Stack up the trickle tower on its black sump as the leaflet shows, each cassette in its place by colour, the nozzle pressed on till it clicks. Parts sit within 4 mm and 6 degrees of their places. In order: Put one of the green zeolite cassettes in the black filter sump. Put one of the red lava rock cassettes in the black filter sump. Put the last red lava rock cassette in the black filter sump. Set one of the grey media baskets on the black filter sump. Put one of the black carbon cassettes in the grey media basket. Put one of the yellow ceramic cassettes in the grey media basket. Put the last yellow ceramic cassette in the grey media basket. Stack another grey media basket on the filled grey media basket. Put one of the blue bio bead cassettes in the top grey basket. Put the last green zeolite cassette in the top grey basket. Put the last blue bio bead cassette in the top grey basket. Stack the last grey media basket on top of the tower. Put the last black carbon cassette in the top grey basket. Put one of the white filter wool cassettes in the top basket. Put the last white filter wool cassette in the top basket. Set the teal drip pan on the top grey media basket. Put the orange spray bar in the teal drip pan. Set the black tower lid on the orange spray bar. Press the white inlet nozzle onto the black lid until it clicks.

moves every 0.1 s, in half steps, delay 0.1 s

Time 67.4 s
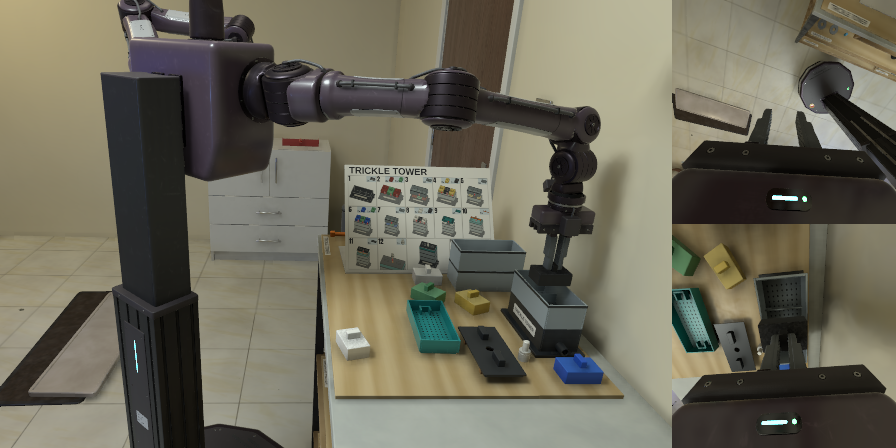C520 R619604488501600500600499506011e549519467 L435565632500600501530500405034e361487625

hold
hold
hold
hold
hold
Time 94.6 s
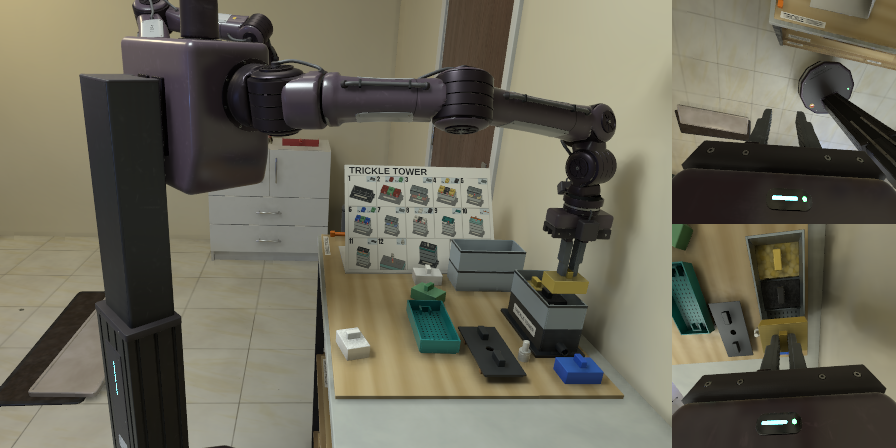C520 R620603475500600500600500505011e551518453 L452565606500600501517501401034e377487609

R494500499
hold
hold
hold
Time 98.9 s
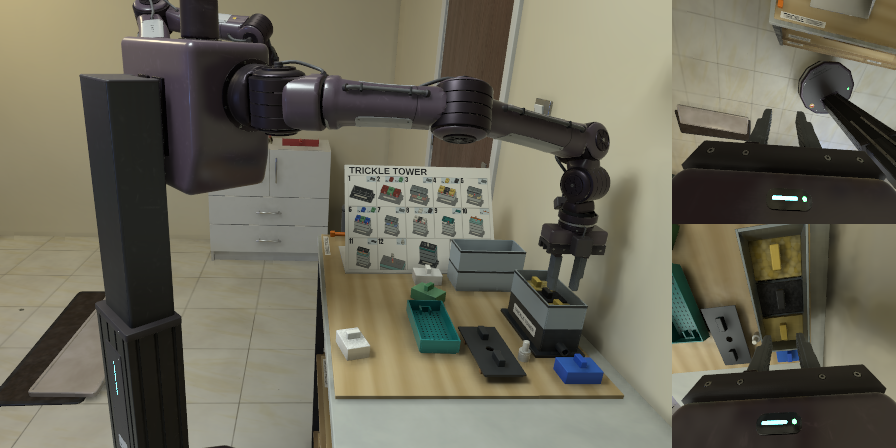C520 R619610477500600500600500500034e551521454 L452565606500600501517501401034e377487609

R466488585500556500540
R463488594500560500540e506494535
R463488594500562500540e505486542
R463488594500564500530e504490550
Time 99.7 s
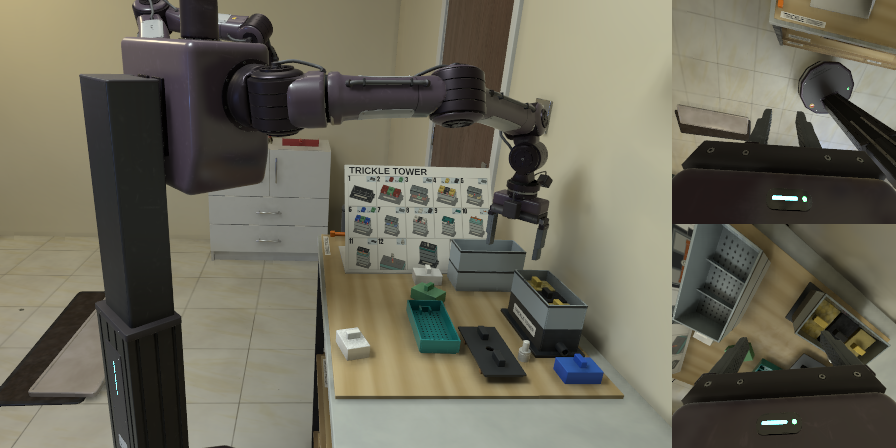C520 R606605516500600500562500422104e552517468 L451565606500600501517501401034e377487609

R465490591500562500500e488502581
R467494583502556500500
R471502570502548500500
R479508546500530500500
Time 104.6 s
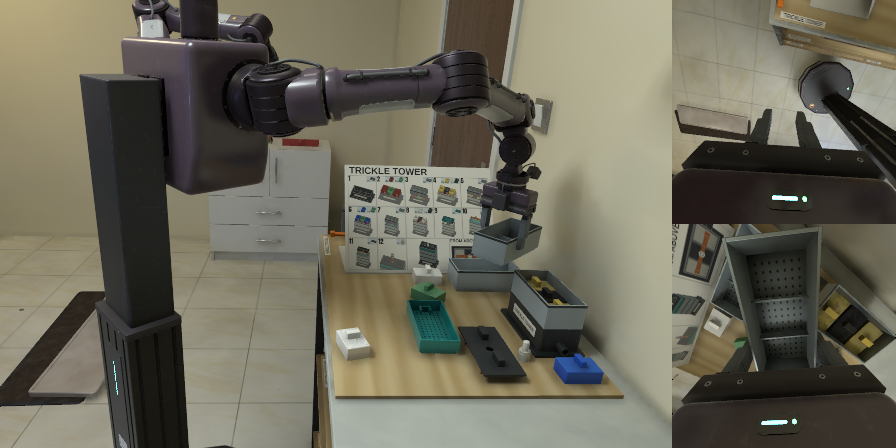C520 R601602513500600501573501431080e551512462 L451565606500600501517501401034e377487609

R511500413500440498500
R511500413500440500500
R510500415498440500500
R507500424498446498500
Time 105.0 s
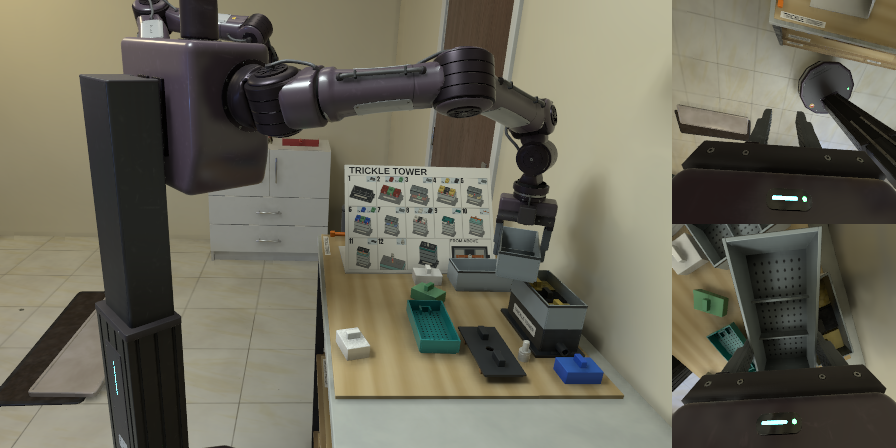C520 R604602493500600501596501472080e549510449 L451565606500600501517501401034e377487609

R506500438500454498500
R502498455500468500500
R501496469500482500500
R499498482500490500500
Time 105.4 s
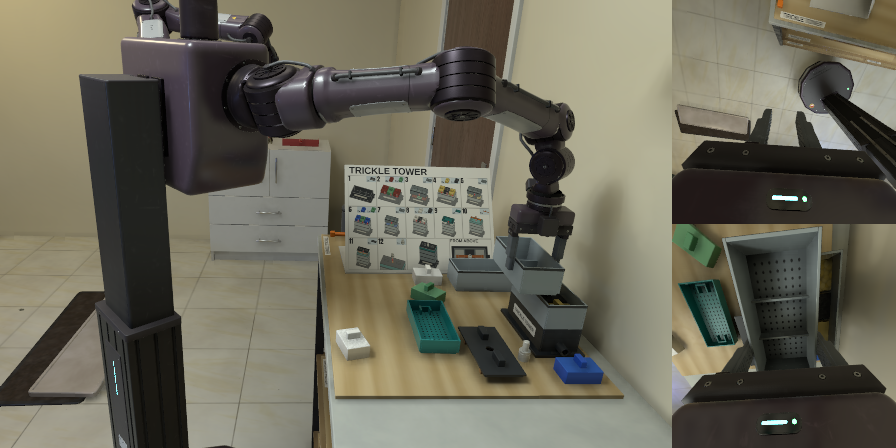C520 R606603481500600500600500502080e547511441 L451565606500600501517501401034e377487609

R498498490
hold
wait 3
R496496503
hold
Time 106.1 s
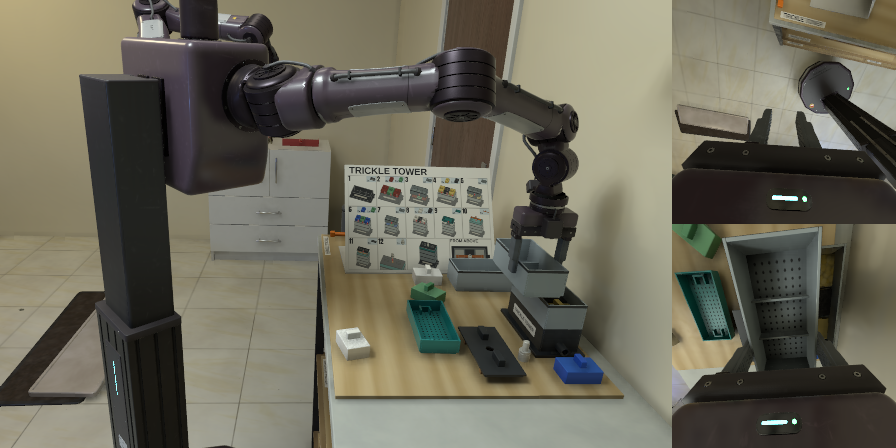C520 R606603479500600500600500505080e547511439 L451565606500600501517501401034e377487609

R496496503
hold
hold
hold
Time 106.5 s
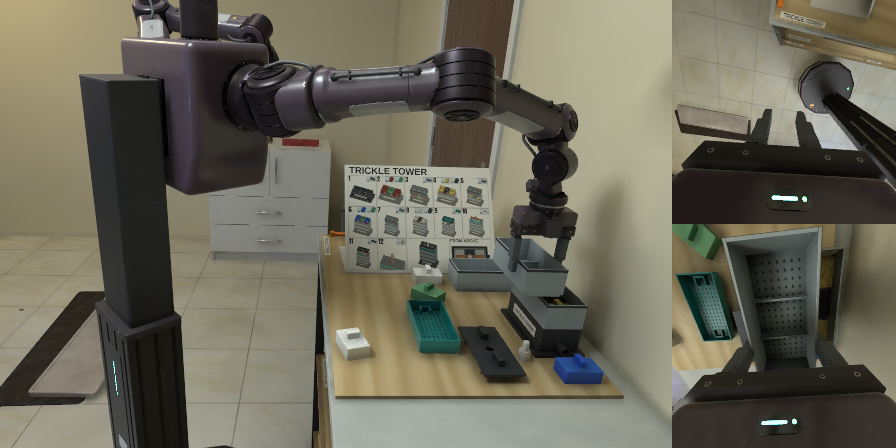C520 R606603480500600500600500505080e547511440 L452565606500600501517501401034e377487609

R516500499502500502500
R535502502503500506500
R545502504501500508500
R548502506503500508500
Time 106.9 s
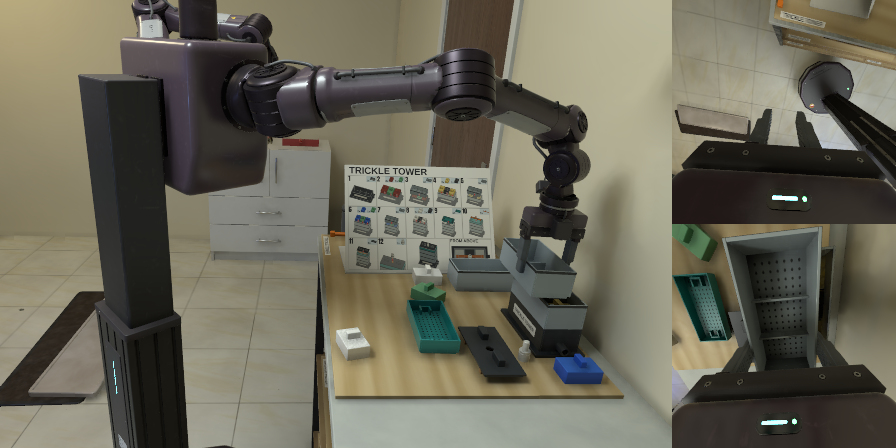C520 R611603480496600502600504505080e549511445 L451565606500600501517501401034e377487609

R539500505503500506500
R527500502503500504500
R510506500
R500514498
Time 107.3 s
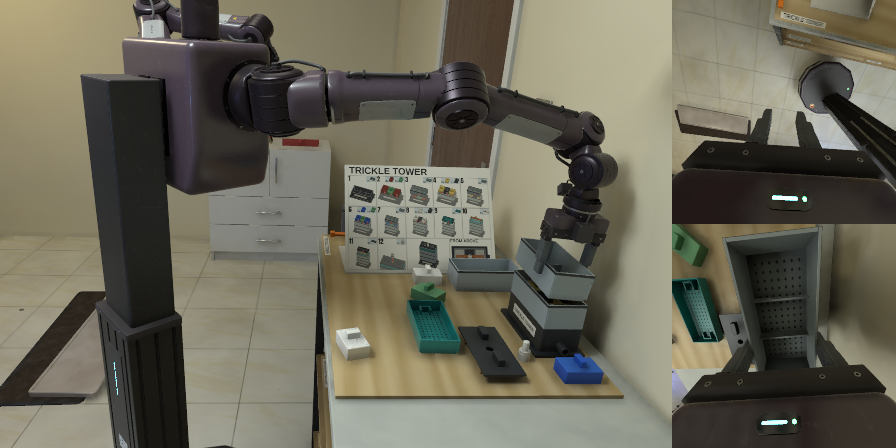C520 R620604481491600504600508505080e552517464 L452565606500600501517501401034e377487609

R497510496
R499504494500500498500
R497506494497500492500
R492508499494500487500
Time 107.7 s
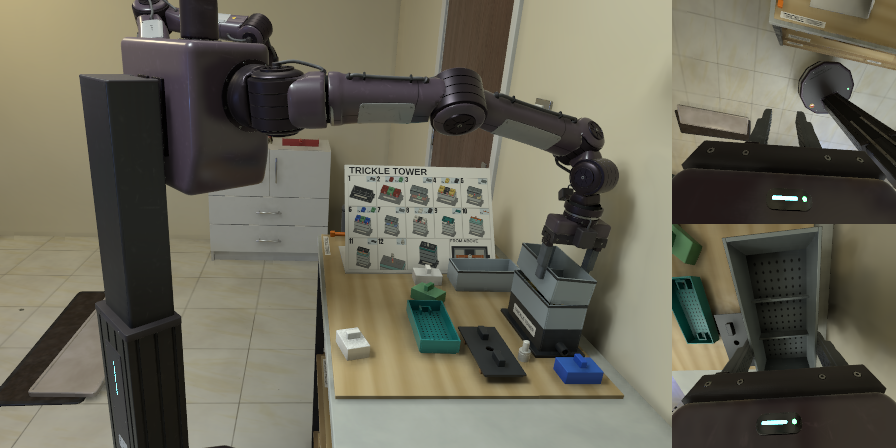C520 R621607480493600503600507506080e552520467 L451565606500600501517501401034e377487609

R492504503496500487500
R492500503
hold
hold
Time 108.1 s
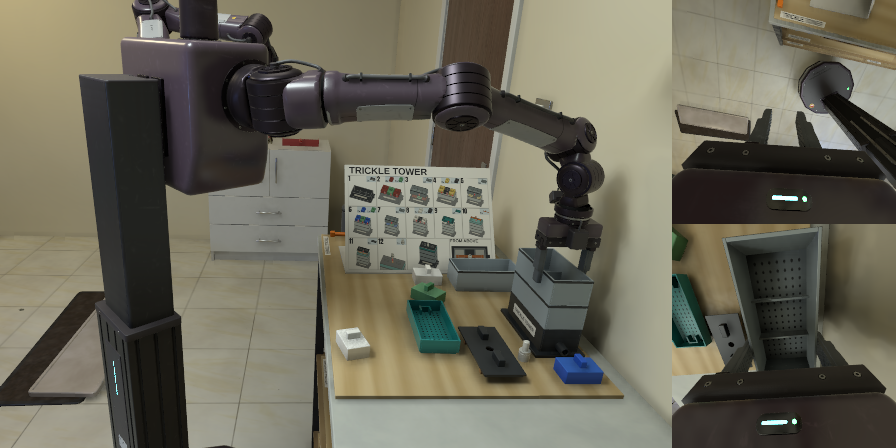C520 R620608481500600500600500506080e551517457 L451565606500600501517501401034e377487609

hold
R496498501502502500500
hold
hold
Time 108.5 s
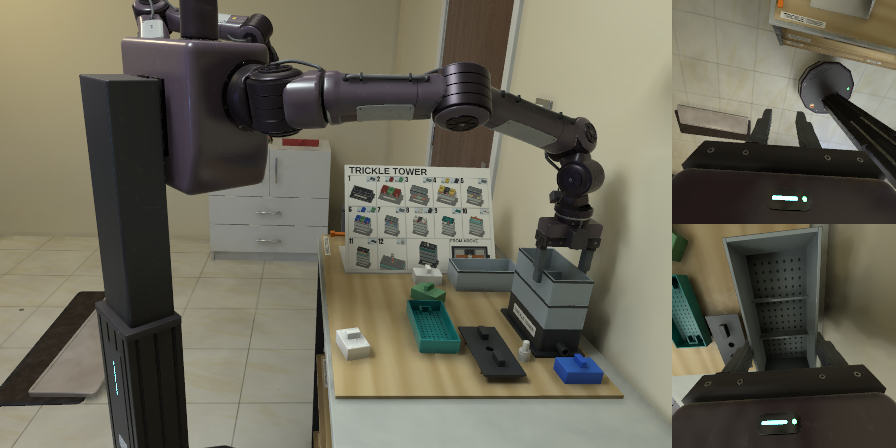C520 R620608481500600500600500505080e551517457 L451565606500600501517501401034e377487609

hold
hold
R496498501500500500513
hold
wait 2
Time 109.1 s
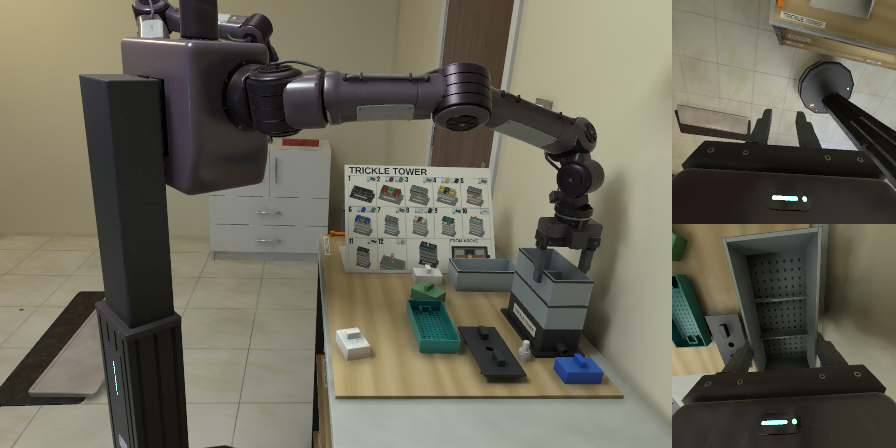C520 R620608481500600500600500505080e551517457 L451565606500600501517501401034e377487609

hold
hold
R494486499
R493464497
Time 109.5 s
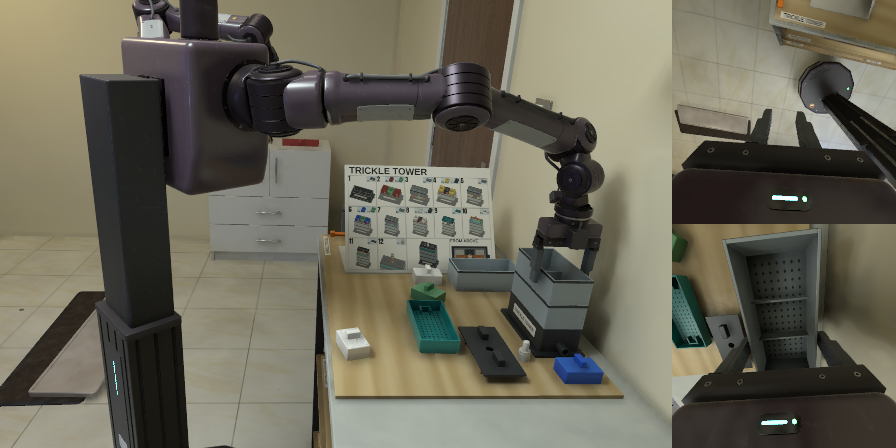C520 R620608481500600500600500505093e551517457 L451565606500600501517501401034e377487609

R495450495
R496448489
R498458466
R501474433
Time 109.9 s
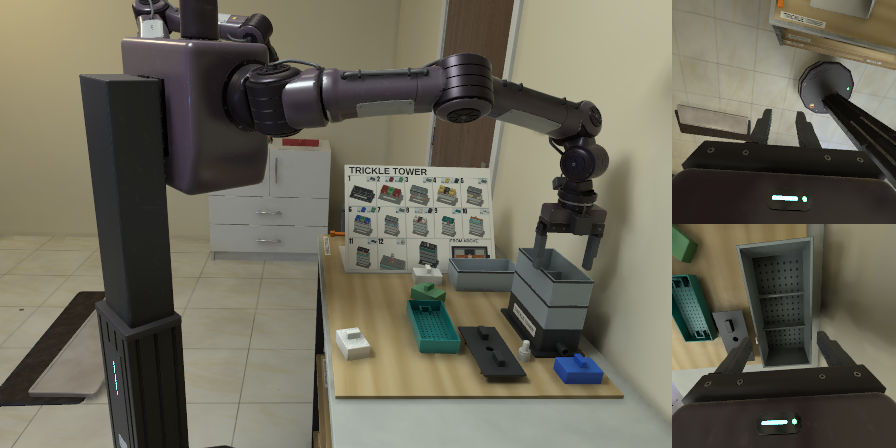C520 R620599480500600500600500505093e551513455 L451565606500600501517501401034e377487609

R502490415
R503502412
R501518423
R499534437
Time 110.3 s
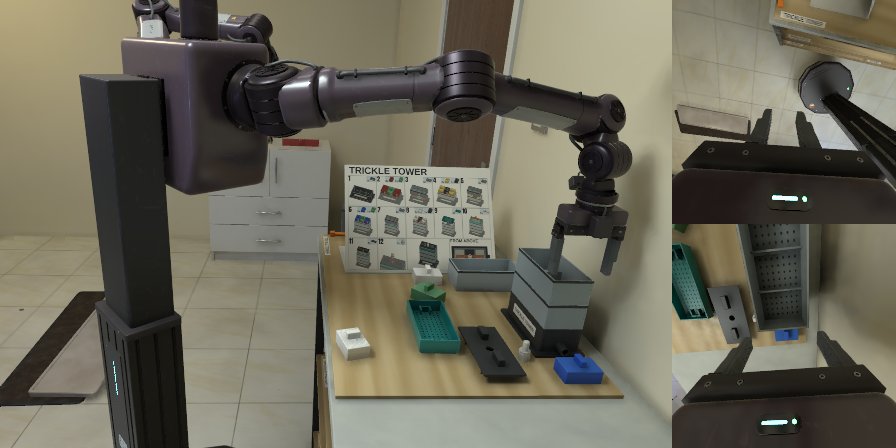C520 R621597463500600501600500505093e549512447 L451565606500600501517501401034e377487609

R500552451
R500570464
R498580476e507556517
R496578489500498500500e507560527
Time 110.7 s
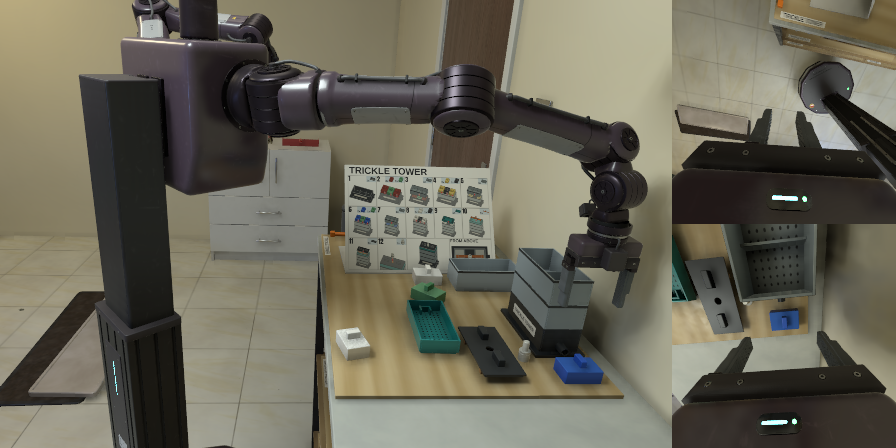C520 R622609451500600500600500505093e549519446 L451565606500600501517501401034e377487609

R495564495e505550530
R496542501500500498500e501534520
R496520501
R496506501
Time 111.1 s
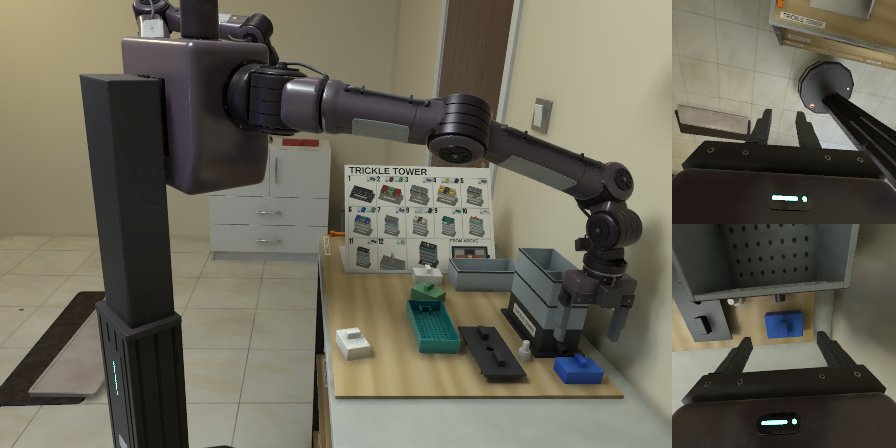C520 R622624450500600500600500506093e550529450 L452565606500600501517501401034e377487609

hold
hold
hold
R494516499500502500460
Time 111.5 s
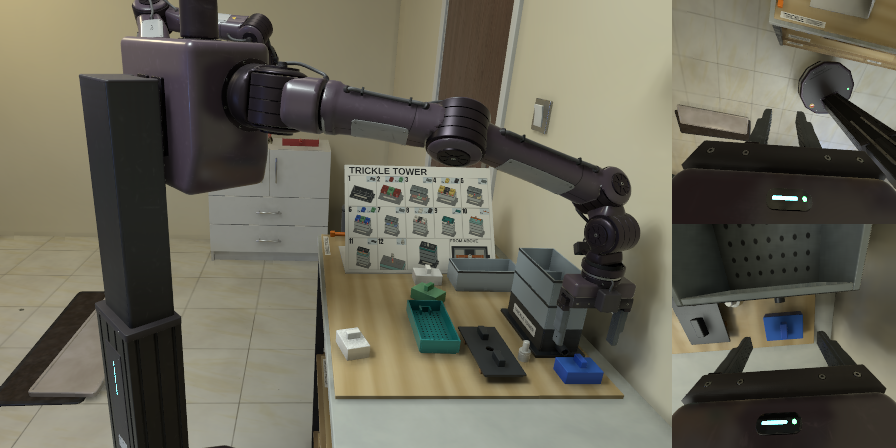C520 R622625450500600500600500506093e550530450 L451565606500600501517501401034e377487609

R493534497500502500460
R495538497500500500460
R496532501
R496524501500500498460
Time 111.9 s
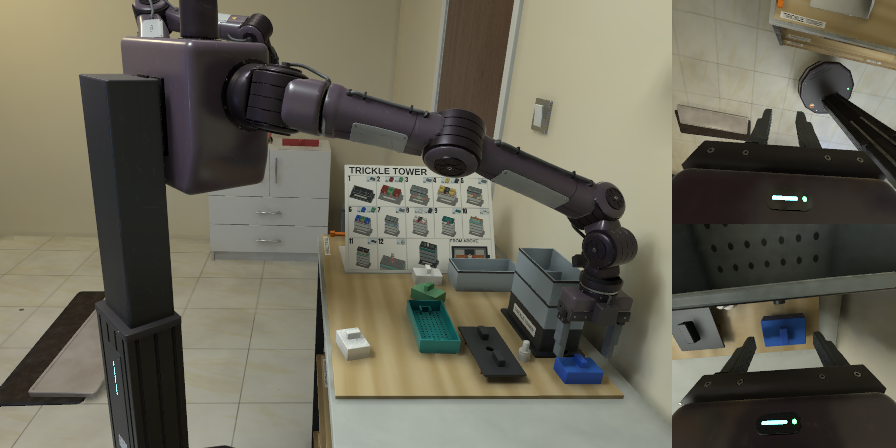C520 R622632449500600500600500505075e550535454 L452565606500600501517501401034e377487609

R496516499500500498466
R494506499
hold
hold
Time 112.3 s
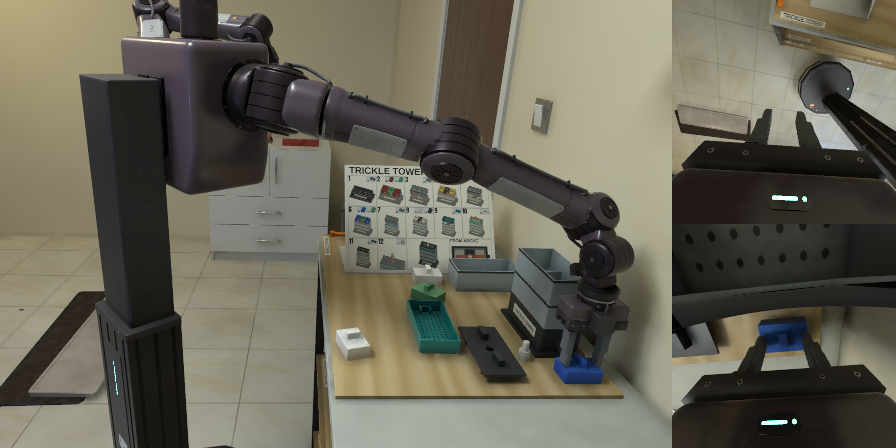C520 R622636449500600500600500505044e550539456 L451565606500600501517501401034e377487609

hold
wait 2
R494496501500500500466
hold
hold
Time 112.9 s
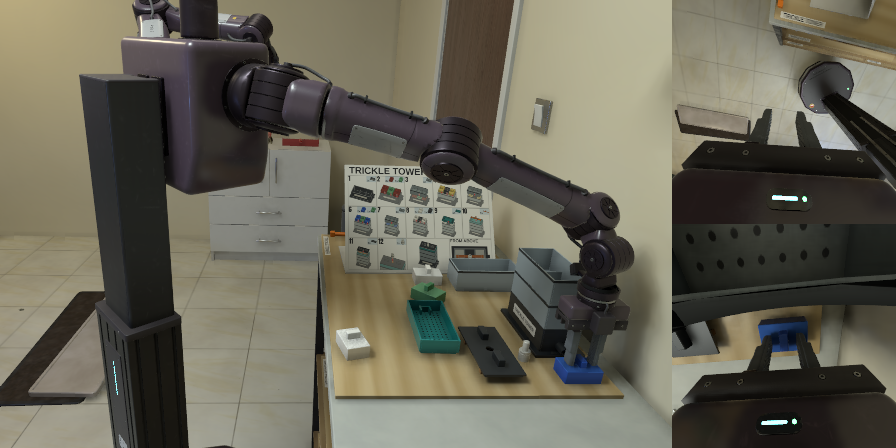C520 R622635449500600500600500505034e550539456 L452565606500600501517501401034e377487609

hold
hold
hold
hold
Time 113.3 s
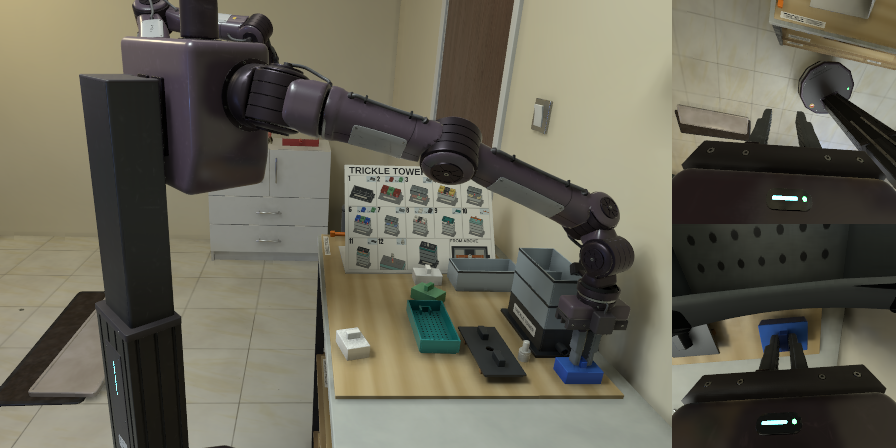C520 R622635449500600500600500505011e550539456 L451565606500600501517501401034e377487609

hold
R494486499
R494466499
R496442501
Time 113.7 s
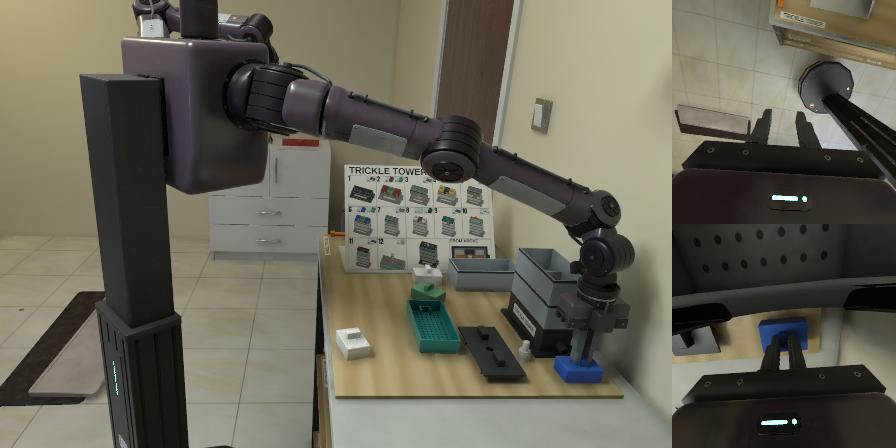C520 R622634449500600500600500505011e550538455 L452565606500600501517501401034e377487609

R494420501
R492404501
R492392501
R493390509
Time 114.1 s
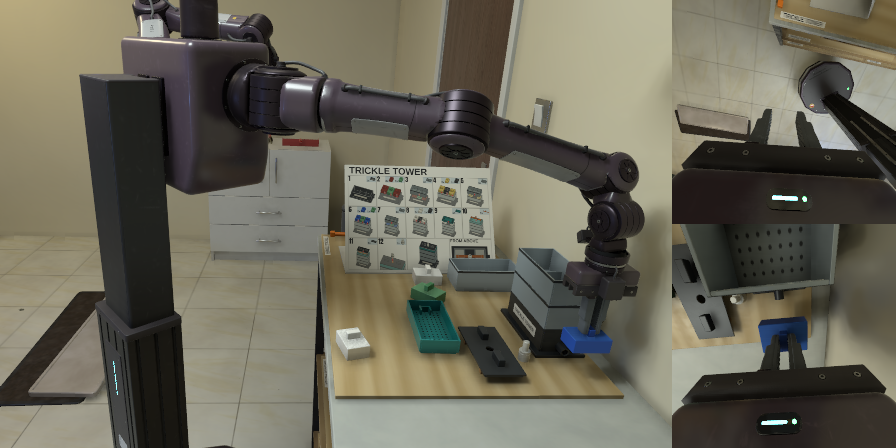C520 R623615449501600500600499505011e550526448 L451565606500600501517501401034e377487609

R493396517
R491410530
R491426542
R492444558
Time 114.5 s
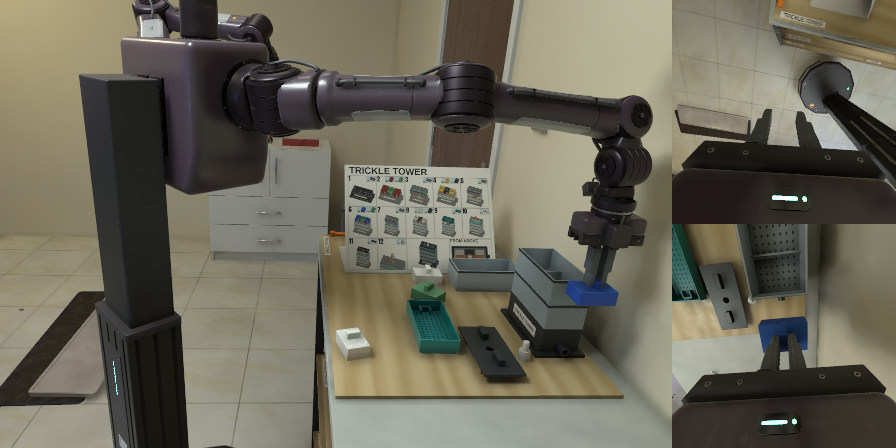C520 R622594454500600500600500505011e549516445 L451565606500600501517501401034e377487609

R490460575
R489476577
R489492569e504484538
R492506548500500500500e506498534
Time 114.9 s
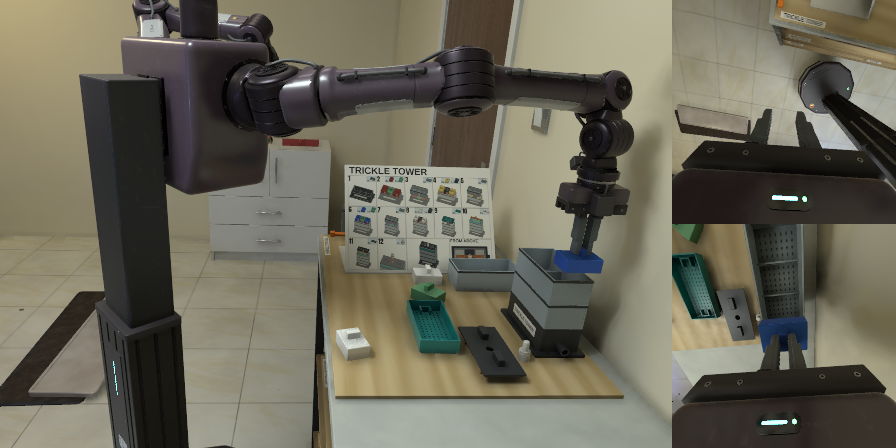C520 R621587470500600500600500505011e550510450 L451565606500600501517501401034e377487609

R493514519e506508521
R494516503
R496510499
hold
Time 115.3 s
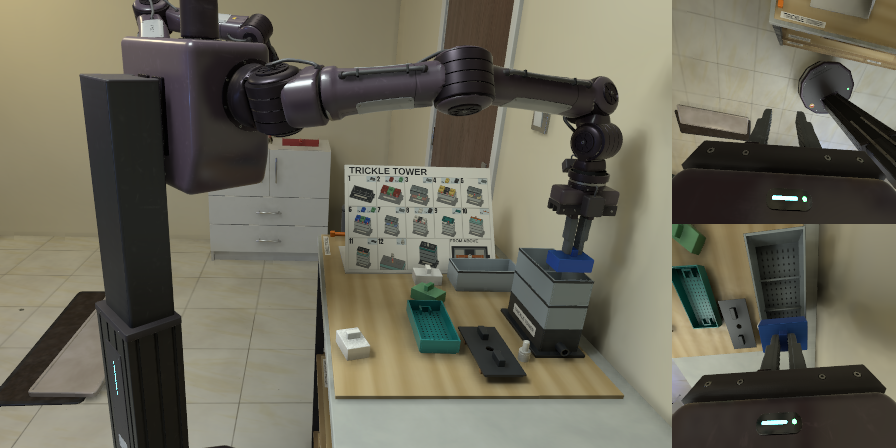C520 R621590475500600500600500505011e550510453 L452565606500600501517501401034e377487609

hold
hold
R494514501
R494530501
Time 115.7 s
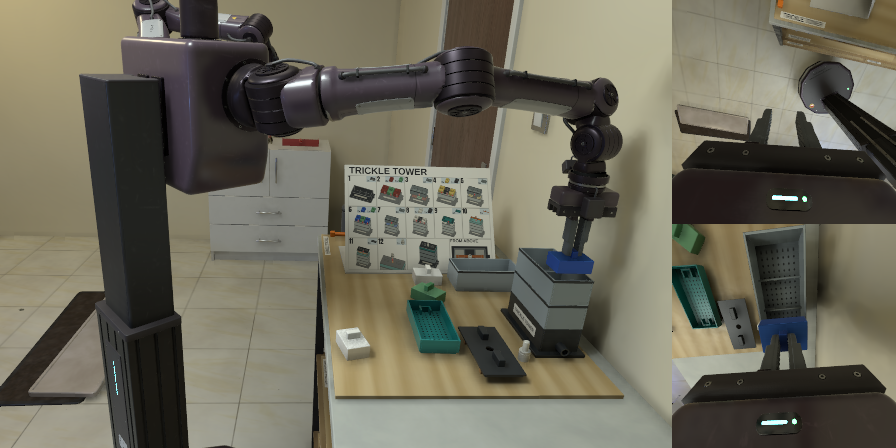C520 R621591475500600500600500505011e550510453 L451565606500600501517501401034e377487609

R494536501500498500500
R494536499
R496536499
R496534499
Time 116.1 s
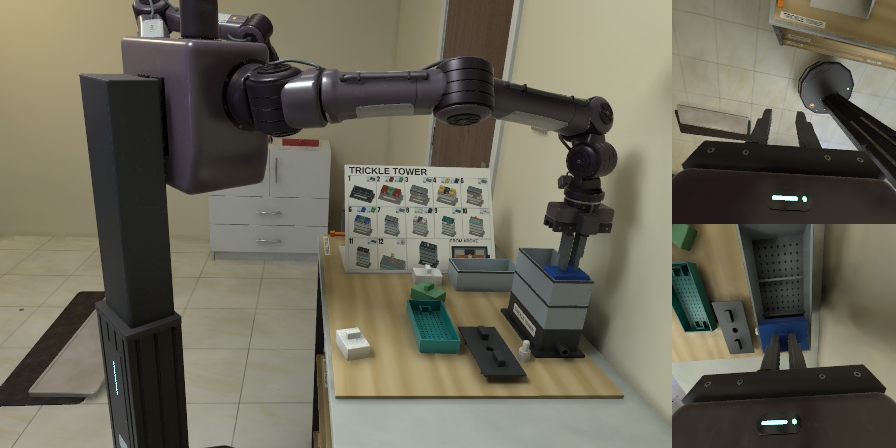C520 R620600475500600500600500506011e550514453 L452565606500600501517501401034e377487609

R496528501
R494522501
R494512501
hold
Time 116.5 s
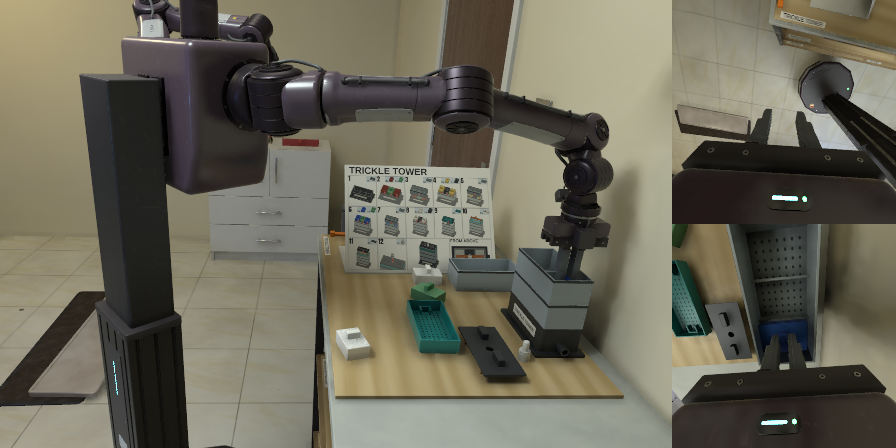C520 R620606475500600500600500506011e551517453 L452565606500600501517501401034e377487609

R496498501
hold
hold
R496498499500500500523
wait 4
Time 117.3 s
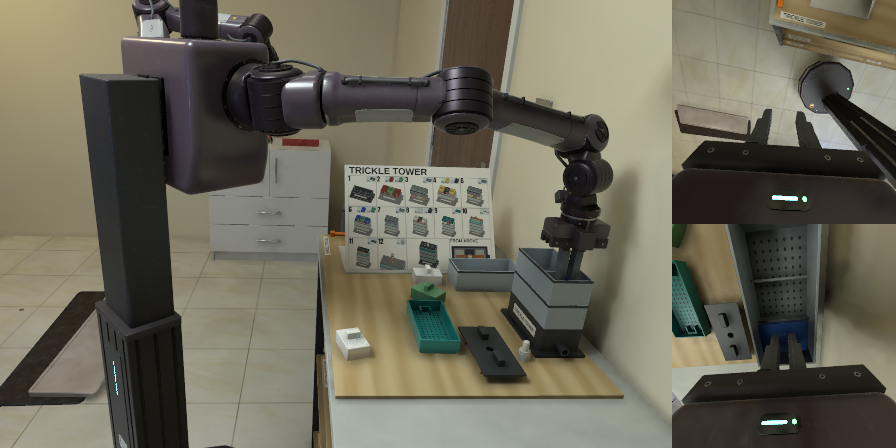C520 R620606475500600500600500506011e551518454 L451565606500600501517501401034e377487609

hold
hold
hold
R494492501
R494470501
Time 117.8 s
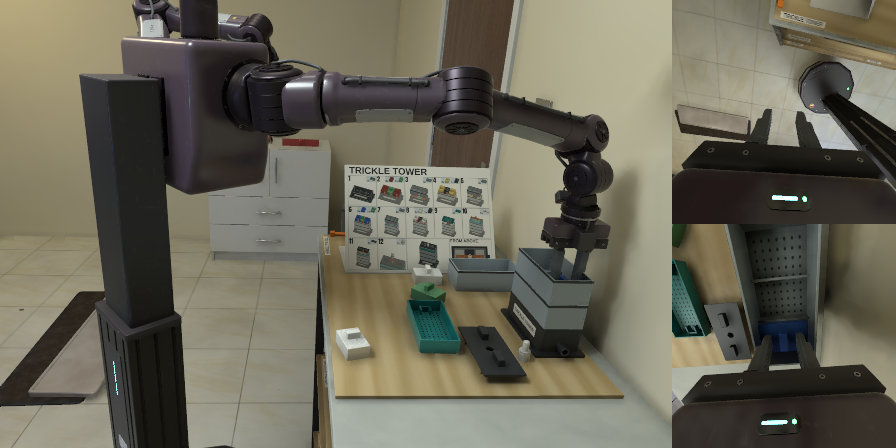C520 R620606475500600500600500506034e551518454 L451565606500600501517501401034e377487609

R492448501
R480442512500504498500
R462452527500508500500
R437472547500518500500
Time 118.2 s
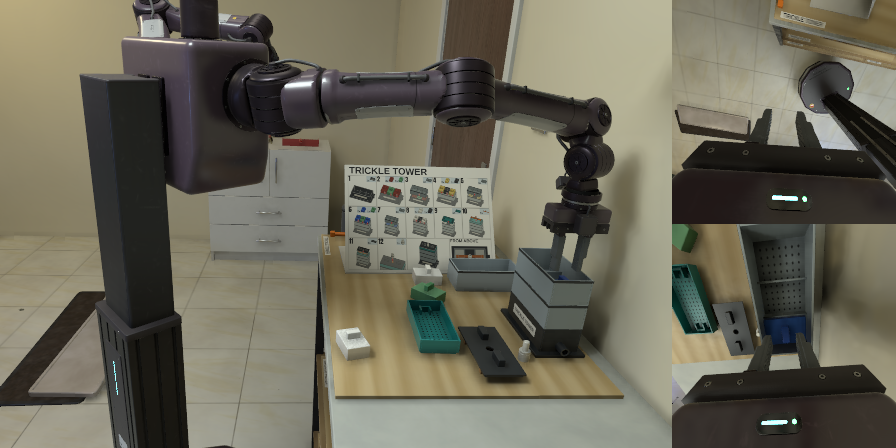C520 R619598476500600500600500505034e550514450 L452565606500600501517501401034e377487609

R416492565500530500500e490494465
R405508575500536500500e495498481
R404520577500538500500e497494492
R404526577500538500500
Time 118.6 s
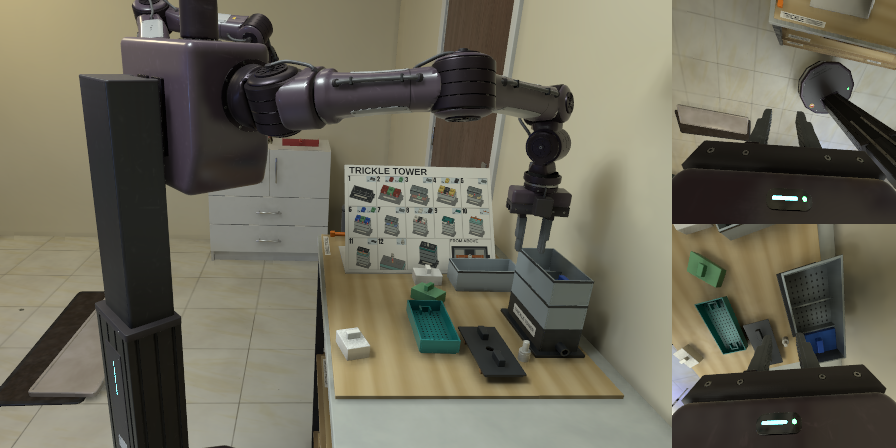C520 R602595489501600500599499484034e548512442 L451565606500600501517501401034e377487609

R404528577500536502500
R405536575502536502500
R407542573502538502500e510508537
R414552567502536500500
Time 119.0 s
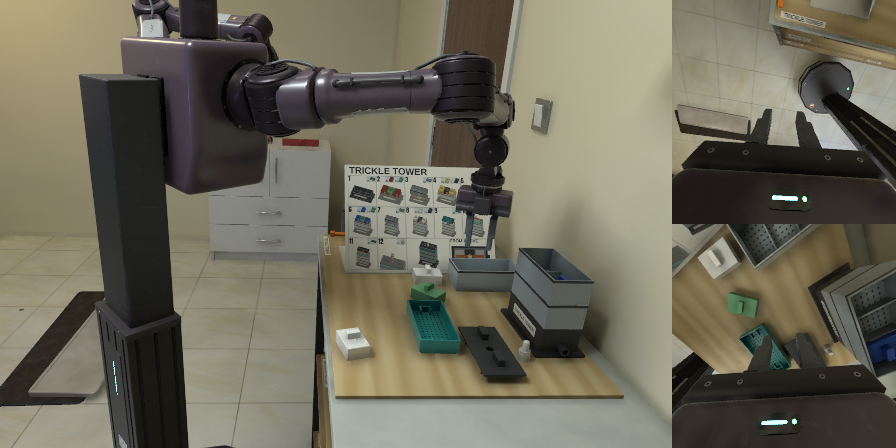C520 R581602507501600499590499457034e548513444 L451565606500600501517501401034e378487609

R425562559500534500500
R442568542500528502500
R464568528502520502500
R482554513502510500500
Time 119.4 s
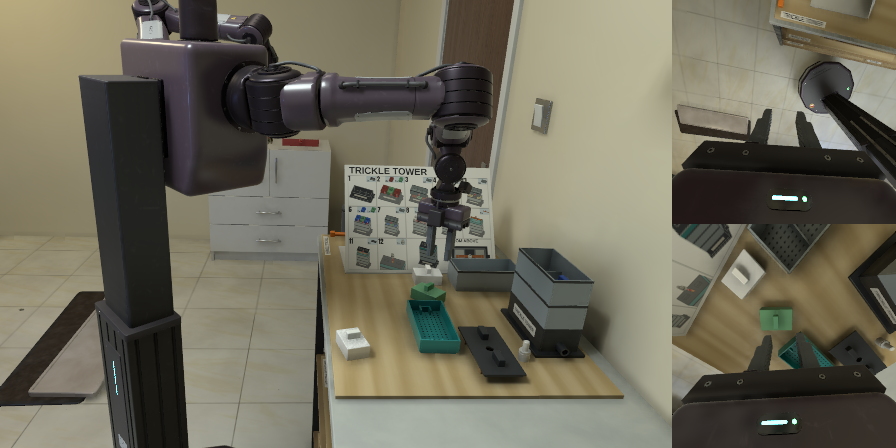C520 R565616520501600499577499436034e551517453 L451565606500600501517501401034e377487609

R492534501
R497516496
R498504498
hold
